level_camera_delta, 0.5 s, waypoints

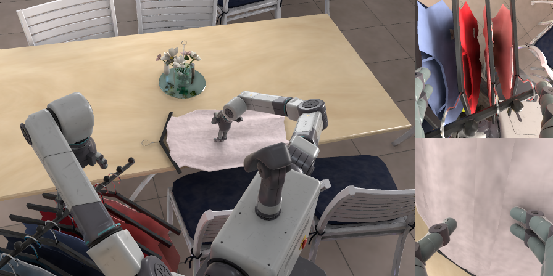R 157 1675 1597, -25 91 32, 25 38 -89, 67, tips 0 -43 146, 12 41 146, -12 42 147. L -222 983 738, 0 100 0, 48 0 88, 126, tips 0 75 145, 12 -74 147, -12 -74 147. Camera 1728, 5 73 68, 100 -7 0

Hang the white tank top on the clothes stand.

R560499498497500498503t500500500i500505500m500499500 L500500501
